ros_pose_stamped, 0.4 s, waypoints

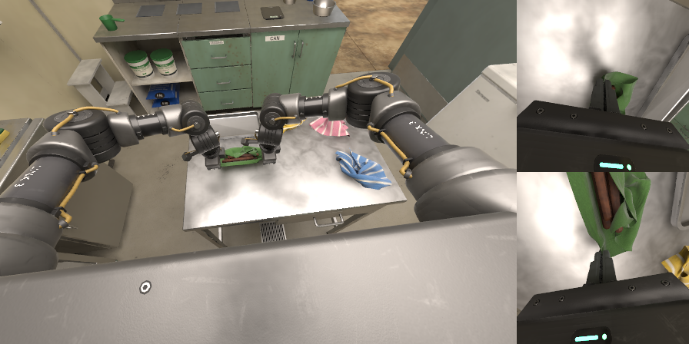R 544 -94 894, 21 -1 -98, 98 0 21, 2. L 546 112 895, 22 0 -98, 98 -1 22, 2. Base. Head -7 60. Camera 117 -7 1535, 49 -6 -87, -12 -99 0
right_pose: {position: {x: 0.5436, y: -0.0935, z: 0.8941}, orientation: {x: 0.705, y: 0.701, z: 0.074, w: 0.077}}
right_gripper: {position: 0.0021}
left_pose: {position: {x: 0.5460, y: 0.1119, z: 0.8946}, orientation: {x: 0.706, y: 0.699, z: 0.077, w: 0.079}}
left_gripper: {position: 0.0018}
base: {forward: 0.0000, left: 0.0000, turn_left: 0.000}
head: {pan: -0.122, tilt: 1.050}

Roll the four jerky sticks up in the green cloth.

right_pose: {position: {x: 0.5297, y: -0.0938, z: 0.9128}, orientation: {x: 0.704, y: 0.700, z: 0.083, w: 0.087}}
right_gripper: {position: 0.0042}
left_pose: {position: {x: 0.5323, y: 0.1122, z: 0.9137}, orientation: {x: 0.705, y: 0.698, z: 0.086, w: 0.087}}
left_gripper: {position: 0.0038}
